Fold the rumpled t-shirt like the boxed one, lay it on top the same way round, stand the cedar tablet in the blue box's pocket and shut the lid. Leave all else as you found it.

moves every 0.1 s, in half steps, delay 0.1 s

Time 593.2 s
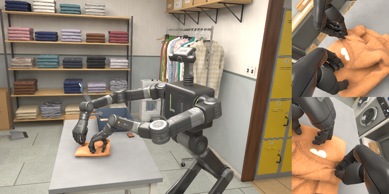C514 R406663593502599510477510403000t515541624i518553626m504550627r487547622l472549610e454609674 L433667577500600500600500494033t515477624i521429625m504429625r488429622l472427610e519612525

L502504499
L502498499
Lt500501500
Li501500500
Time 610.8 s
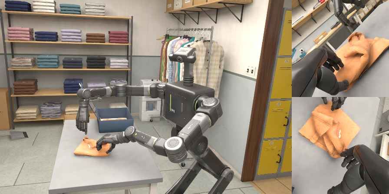C514 R404649624499591540502540409073t515497625i521598627m504571625r487572622l472574610e455599681 L441665577458590511587543477035t515478624i521429625m504429625r488429622l472427610e538626509

R505474481494502499500t500510499i500495498 L502472499
R505476481494502501500t500511500i500493499 L504474501t500499500
R504480476494502501500t500512500i500489500 L504474501t500498500
R505484472494502501500t500513500i500487500 L502478500498504500500
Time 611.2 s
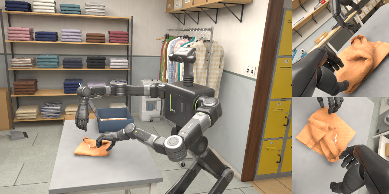C514 R404645620500593537501537407053t515512624i521588625m504571625r487572622l472574610e454598680 L441660577458590511587543477035t515479624i521429625m504429625r488429622l472427610e537624508

R504490466492502500500t500505500i500488500 L500482498497508497500
R504494460492502500500t500504500i500489500 L501488496496514493500
R505500454490502500500t500503500i500495500 L499490494495520488500
R505502446489504501500t500501500i500501500e496502476 L500490492493524486500
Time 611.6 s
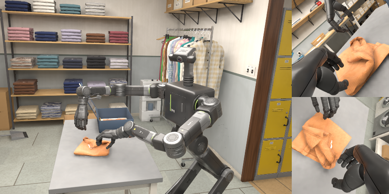C514 R404644613500595532500532405037t515520624i521573625m504571625r487572622l472574610e453598677 L441657576462592512587540471034t515477624i521429625m504429625r488429622l472427610e536619506

R507504438487504501500t500507499i500498500m500498500e494500474 L500490490491528485500
R507504432487504501500t500501500i500498500m500501500e494504466 L500490490491528485500e473402500
R507506430487502501500t500506499i500497500m500499499 L499492487491528485500e471400507
R506506427487502501500t500498500m500501500 L499490485491526485500e473406516
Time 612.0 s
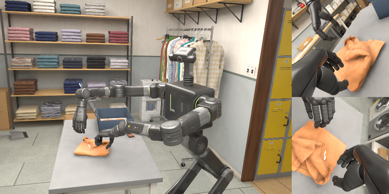C514 R405645601501597524497524403031t515524624i521571625m504570625r487572622l472574610e452599672 L441656575473596512583529453034t515477624i521429625m504429625r488429622l472427610e532604505

R506508427487502501500 L498492483491526485500e479434518
R507508432487504501500 L499492487491526485500e483470518
R507510438485504501500 L500494492493528486500e486510515
R505510446487504501500 L502496499493528486500
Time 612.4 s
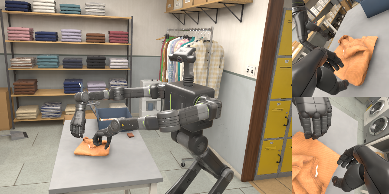C514 R406647587501599516495516401032t515523624i521571625m504571625r487572622l472574610e451601664 L440655571484598510576519438034t515477624i521429625m504429625r488429622l472427610e527590507

R504512451487502501500 L502498500493528488500
R504514458489502501500 L502500500492526490500
R505520462489502501500 L504504501492524492500
R504522466491502502500 L504510501491520494500
